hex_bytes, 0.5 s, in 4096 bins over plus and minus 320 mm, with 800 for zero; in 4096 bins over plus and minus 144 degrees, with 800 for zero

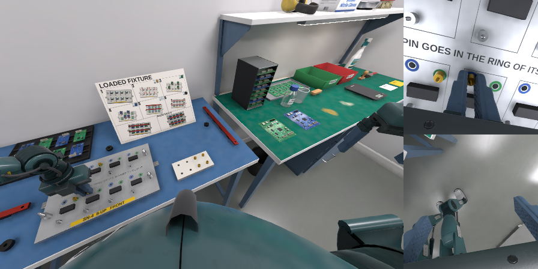R 420 267 200, 0 100 0, 96 -1 -29, 110. L -428 504 197, 0 100 0, 90 0 43, 11. Base. Camera 535, 0 72 70, 100 0 0

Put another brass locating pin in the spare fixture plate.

8008008008008008000008017FE80E7FA7FD800CD8800800800
